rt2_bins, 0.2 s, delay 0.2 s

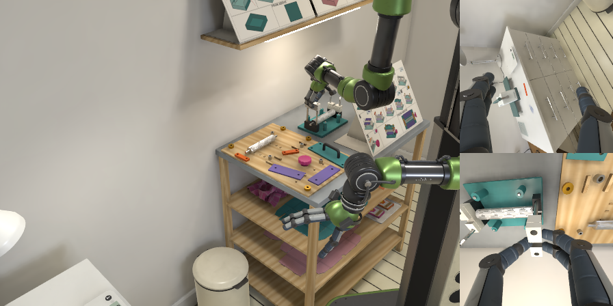R 161 -687 152, 15 -31 -94, 79 61 -7, 12, tips 0 -14 144, 12 15 146, -12 14 146. L 416 191 198, 76 -7 -65, -64 6 -76, 126, tips 0 75 145, 12 -74 147, -12 -74 147. Base. Camera 657 1027 996, -6 -85 -52, -99 10 -6

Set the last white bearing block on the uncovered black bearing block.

0 128 129 120 127 127 130 255 128 128 128 128 128 128 128 128 128 128 128 128 128 128 128 0 128 128 128 128 128 128 128 128 128 128 128 128
